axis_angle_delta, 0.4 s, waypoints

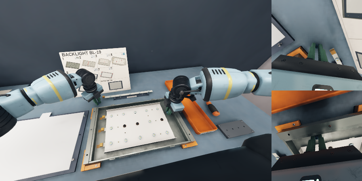R 437 -259 23, 1 1 -100, -100 0 -1, 11. L 592 167 14, 0 -1 -100, 71 -70 1, 11. Base. Head -10 45. Camera 181 -14 494, 70 -13 -70, -18 -98 0

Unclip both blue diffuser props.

right position: 0.0 0.0 -0.1; rotation: -0.73 0.23 -0.64 0.1; gripper: 2.6
left position: 0.0 0.0 0.0; gripper: 3.0
